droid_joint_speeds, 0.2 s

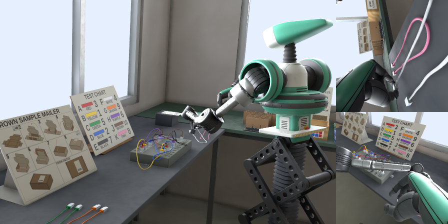R joints 61 36 -63 123 71 -61 41, 345 83 201, -36 35 -87, 69 72 1, 10, tips 15 29 124, 15 64 125, 7 43 74, -10 41 66, -21 39 60. L joints 42 22 -42 70 93 -47 -129, 608 16 32, 71 -36 -60, 41 91 -6, 2, tips 13 -34 125, 16 -58 126, 7 -44 65, -10 -42 58, -21 -41 53. Torso joints 262. Base. Camera -1125 1715 635, 75 -63 -21, -64 -77 6

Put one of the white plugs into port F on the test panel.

[0.01, -0.01, 0.00, 0.00, 0.00, -0.01, 0.01, 0.90, 0.000, 0.000, 0.000, 0.000, 0.000, 0.000, 0.000, 0.000, 0.000, 0.000, 0.000, 0.000, 0.000, 0.000, 0.000, -0.04, 0.27, 0.00, 0.53, -0.36, 0.08, 0.84, 1.00, 0.000, 0.000, 0.000, 0.000, 0.000, 0.000, 0.000, 0.000, 0.000, 0.000, 0.000, 0.000, 0.000, 0.000, 0.000, -0.003, 0.000, 0.000, 0.00]
